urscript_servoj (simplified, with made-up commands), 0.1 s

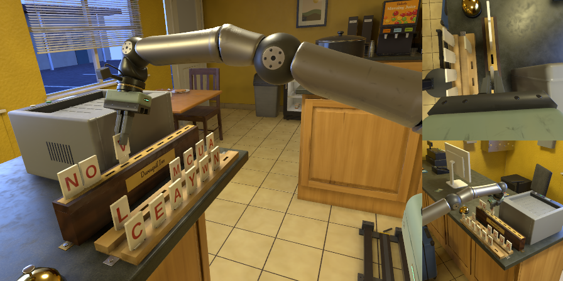R joints 4 65 10 27 17 86 89, 769 82 169, 4 44 -90, 100 0 4, 5. Torso joints 585. Base. Camera 253 573 405, 44 -83 -35, -89 -45 -7
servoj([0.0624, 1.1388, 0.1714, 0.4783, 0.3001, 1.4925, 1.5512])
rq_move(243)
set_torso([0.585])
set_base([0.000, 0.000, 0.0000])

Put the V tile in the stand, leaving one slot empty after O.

servoj([0.0635, 1.1343, 0.1718, 0.4888, 0.3004, 1.4871, 1.5493])
rq_move(255)
